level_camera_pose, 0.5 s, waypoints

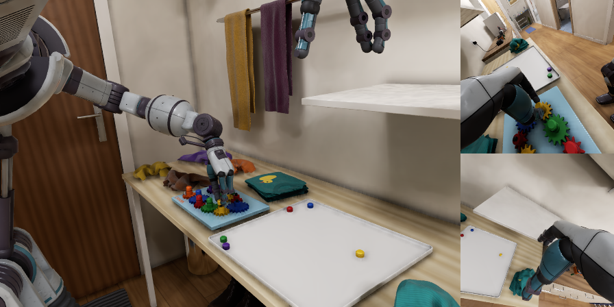R 183 -7 608, 0 100 0, 92 0 38, 119, tips 21 -14 152, 30 130 154, 6 130 155. L -68 442 1063, -6 100 -5, -52 1 85, 5, tips 21 -41 153, 23 -77 155, 8 -55 83. Camera 518, -2 26 96, 100 8 0
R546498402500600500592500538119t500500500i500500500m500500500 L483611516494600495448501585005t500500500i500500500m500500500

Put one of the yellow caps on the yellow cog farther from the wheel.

L483613516494600495448501585000t501495499i500505499
